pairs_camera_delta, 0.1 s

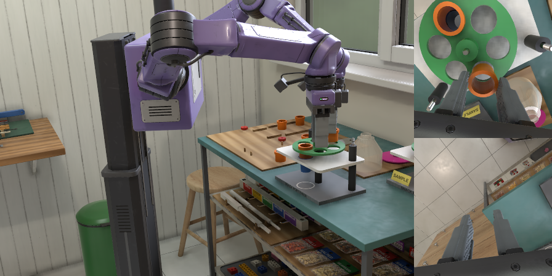R 263 3 1167, 6 95 29, 3 -30 95, 32. L 382 -34 1532, 6 95 30, 27 -30 91, 42. Base. Camera 634, -7 -95 -30

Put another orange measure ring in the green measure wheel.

R: position x=+0 y=+0 z=+0 | L: position x=+2 y=+3 z=+2 rotation rx=-1.7 ry=-0.9 rz=+3.3 grip=-10 | base forward=+0 left=+0 turn_left=+0.0
